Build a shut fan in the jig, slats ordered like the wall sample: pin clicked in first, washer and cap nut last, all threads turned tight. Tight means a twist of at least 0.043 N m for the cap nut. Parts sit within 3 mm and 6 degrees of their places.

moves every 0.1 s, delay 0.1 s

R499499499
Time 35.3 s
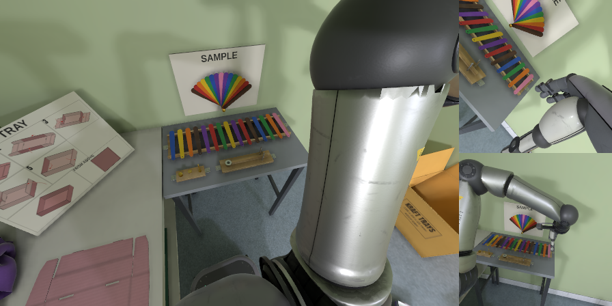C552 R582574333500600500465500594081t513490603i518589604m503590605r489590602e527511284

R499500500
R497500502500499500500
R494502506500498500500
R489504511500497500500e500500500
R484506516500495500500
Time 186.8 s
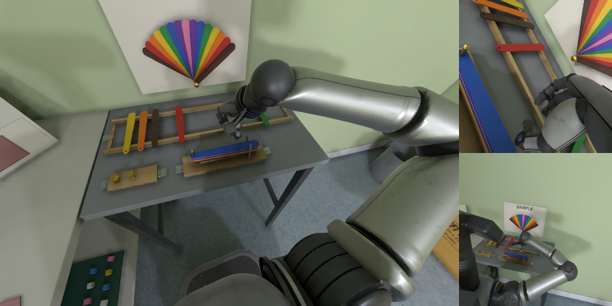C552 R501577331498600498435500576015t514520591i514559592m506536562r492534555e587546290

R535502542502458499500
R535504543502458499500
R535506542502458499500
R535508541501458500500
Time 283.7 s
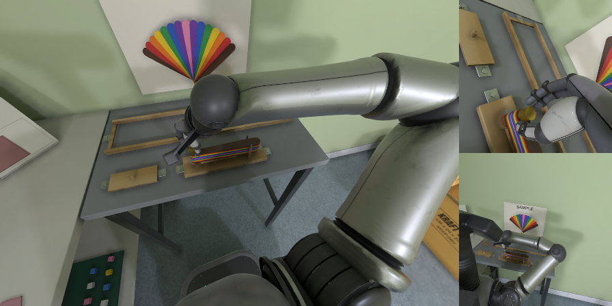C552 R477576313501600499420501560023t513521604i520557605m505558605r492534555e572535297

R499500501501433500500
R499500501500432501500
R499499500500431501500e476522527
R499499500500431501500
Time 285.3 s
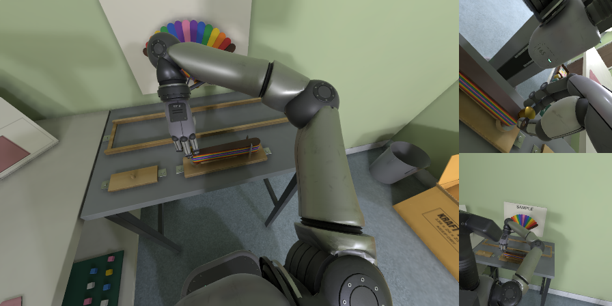C552 R477576314500600500521500402013t513526604i520552605m505552606r492534555e538546315

Rt501508498i499497499m500496498r500500497
R500499499500513499500
R500500499500534500500r500500498
R500499499501553500500t500506498m500496499r500500498
R500499499500564500500r500500498
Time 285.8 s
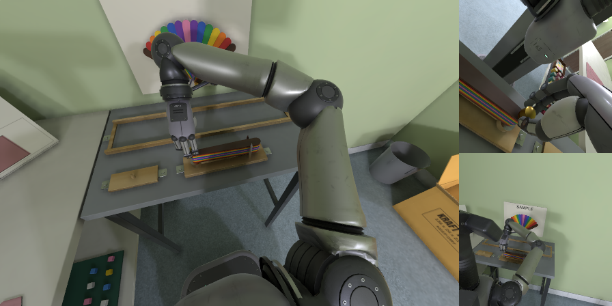C552 R477576314500600500507500400011t513528604i519552605m505551605r492534552e541545315

R500499499500567500500t500507498i500497499r500500498
R500499499500568500500t501509498i500496499m500495498r500500498e554495479
R500499499500568501500t501510497m500494498r500500498
R500499499500568501500r500501498
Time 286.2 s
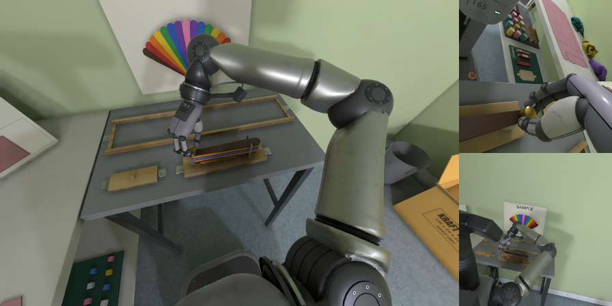C552 R477576314501600501435501424011t513528604i520552605m505552605r492534549e559543310

R500499499500568501500i499496499
R499500499500568501500t501509497e526477468
R499500498501568501500
R499499498501567501500r499501499
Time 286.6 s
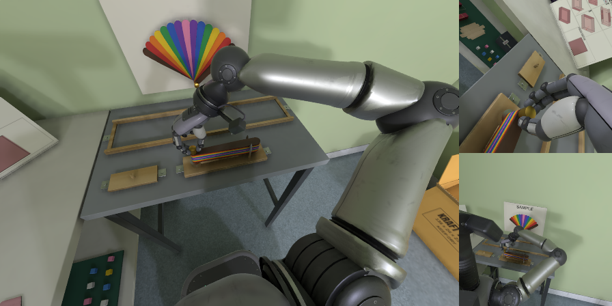C552 R478576314501600500400501495011t513528604i520552605m505552605r492535548e572538300

R499499498500567500500e486455467
R499500499500568500500e475463481
R499500500500569500500e464472495
R499499500501569500500e455477503
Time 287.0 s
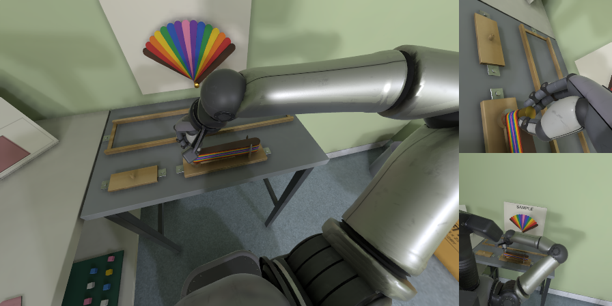C552 R478576313501600499426501568011t513528604i520552605m505552605r491536547e569524289

R498499500501569500500e445474498
R498499500501568500500
R498499500501568500500e436475486
R499499499501568500500
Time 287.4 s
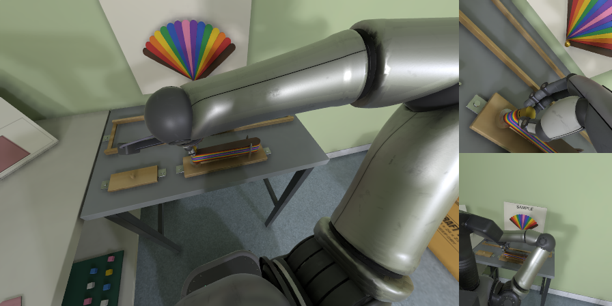C552 R477576314500600499509501600011t513528604i520552605m505551605r491536547e547513287

R499499499501568500500e440491491
R499500500501568499500
R499500500501567499500
R499500500501567499500e454504493
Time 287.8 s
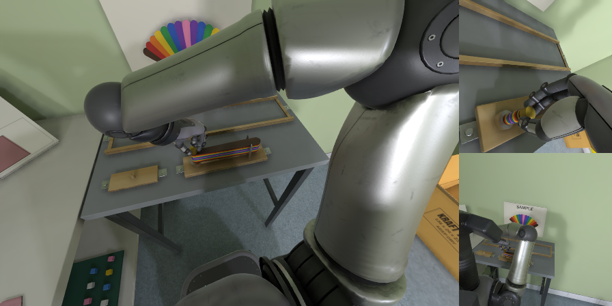C552 R477576314500600499572501569011t513528604i520552605m505551606r491536547e532510284

R499500499500567500500e455503485
R499500499500567500500e456504481
R499499500501555500500
R499499500501534500500
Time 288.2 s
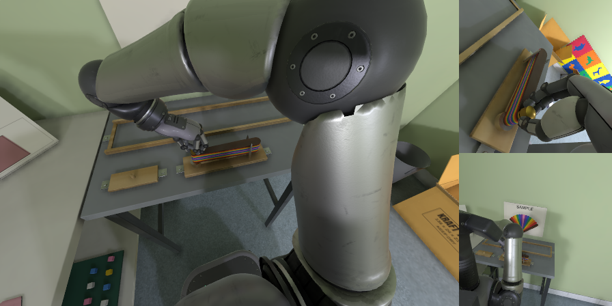C552 R477576314500600499600500496011t513528604i520552605m505551605r491536547e516511280

hold
Rt501507498m500495498
hold
Rt501506498i500498499m500496498
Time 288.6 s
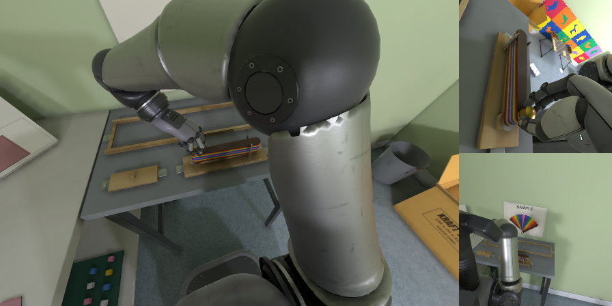C552 R477576314500600500594500466011t513528604i520552605m505551606r491536547e511513278

Rt500503499i500499500m500498499
Rt500501500i499500500m499500500
Rt500499500i500501500m500501500
Rt500497500i500503500m500503500
Rt500496500i500504500m500504500
hold
Rm500504500r500499503
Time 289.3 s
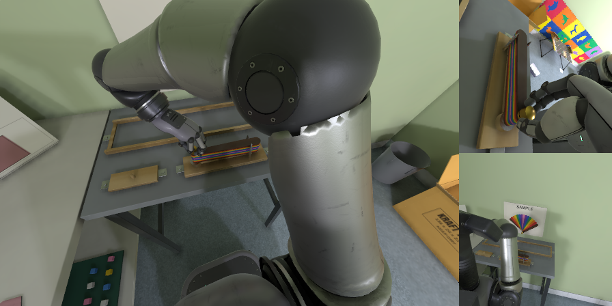C552 R477576314500600500594500467017t513525604i520555605m505554606r491536547e511513279

Rt500498500i500501500r500499504
R500499499500488500500r500499504
R500499499500466500500r500499505
R500499498500447500500
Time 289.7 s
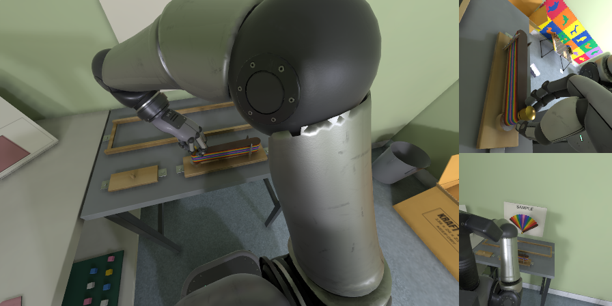C552 R477576314500600500595500469023t513522604i520557605m505558606r491535550e511512278

R500499498500436500500r501499504e526484484
R500500498500433500500e540488498
R500500499499432500500e556497521
R500500499500432500500e564507534
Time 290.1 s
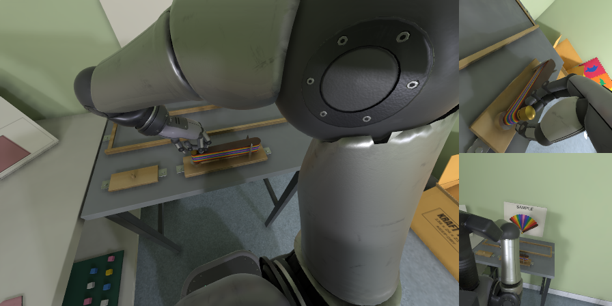C552 R477576314500600500593500537023t513522604i520557605m505558606r492534555e519508274

R500499500500433500500e568516540
R500499500501433501500e567521532
R500499500501433501500
R501499500500433500500e566530520
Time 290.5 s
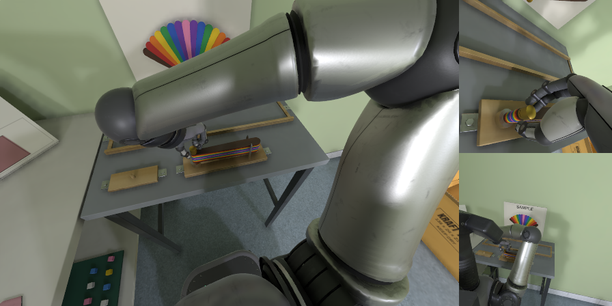C552 R477576313500600499537501593023t513522604i520557605m505558606r492533556e541512286

R501499500500433500500
R501499500500433500500
R500500500500433500500e551548518
R500500500501432500500
